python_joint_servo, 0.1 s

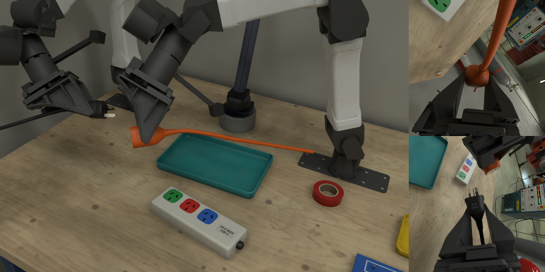R joints 0 -1 111 48 41 62, 366 -149 188, 26 75 -61, 69 30 66, 31. L joints 59 13 90 37 128 -16, 379 -8 181, 78 -11 -61, 57 53 63, 41. Camera 803 344 566, -72 -40 -57, -49 87 0
right.servo_j([-0.007, -0.026, 1.946, 0.832, 0.723, 1.090])
right.gripper.move(0.031)
left.servo_j([1.027, 0.234, 1.569, 0.650, 2.228, -0.281])
left.gripper.move(0.041)

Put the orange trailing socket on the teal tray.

right.servo_j([-0.067, -0.073, 2.052, 0.708, 0.575, 0.970])
right.gripper.move(0.021)
left.servo_j([1.151, 0.156, 1.720, 0.506, 2.335, -0.430])
left.gripper.move(0.031)
